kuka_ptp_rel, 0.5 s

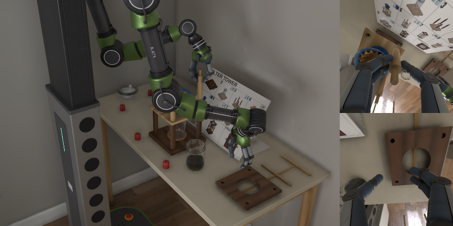R joints 37 5 74 32 -104 54, 402 -393 112, 0 0 -100, 0 -100 0, 58, tips 0 -38 145, 12 37 146, -12 37 146. L joints -32 7 108 20 -81 149, 459 -56 324, 0 2 -100, 42 -91 -2, 14, tips 0 16 145, 12 -15 147, -12 -15 147. Torso joints 824. Base. Camera -596 -1386 1170, 48 71 -52, 83 -56 0

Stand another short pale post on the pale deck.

R: PTP_REL {A1 0.02, A2 0.05, A3 -0.09, A4 0.00, A5 0.01, A6 -0.04}
R: GRIP(58.2)
L: PTP_REL {A1 -0.83, A2 -0.66, A3 -2.05, A4 -0.27, A5 2.79, A6 -0.23}
L: GRIP(0.0)
L: SET_thumb({thumb_x 0.0, thumb_y 0.5, thumb_z 1.2})
L: SET_middle({middle_x 0.0, middle_y 0.9, middle_z -0.9})
